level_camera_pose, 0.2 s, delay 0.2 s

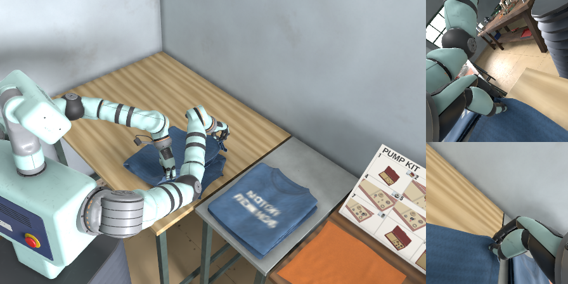R 76 1059 1118, 6 100 4, 86 -8 51, 1, tips 13 35 103, 16 47 105, 4 48 105. L -111 1061 915, 2 100 -2, -53 3 85, 1, tips 13 -30 105, 19 -42 106, 4 -44 106. Base. Camera 1174, 3 69 72, 100 -5 0
R519765529506600504586492551001t500500500i500500500m500500500 L472765479502600498447503585001t500500500i500500500m500500500 B500500500

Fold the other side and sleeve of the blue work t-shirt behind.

R510750532513599509582484555000t501514494i500488495m500495498 L461750484505600494441508580000t502476490i497515493m500510495
